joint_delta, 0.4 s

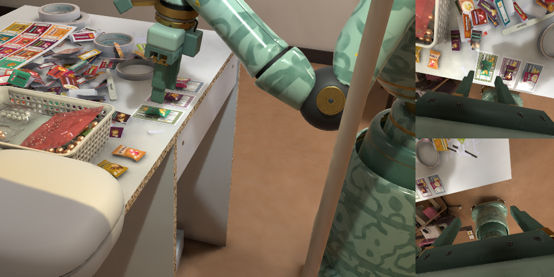R joints 118 17 -98 116 -109 97 -113, 405 -22 201, 0 0 -100, 0 -100 0, 110. L joints 30 22 -4 115 130 164 119, 489 304 54, 15 1 -99, -1 -100 -1, 46. Torso joints 205. Camera 213 1022 429, 22 -82 -52, -96 -28 4

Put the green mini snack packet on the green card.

L481673457630700513678551
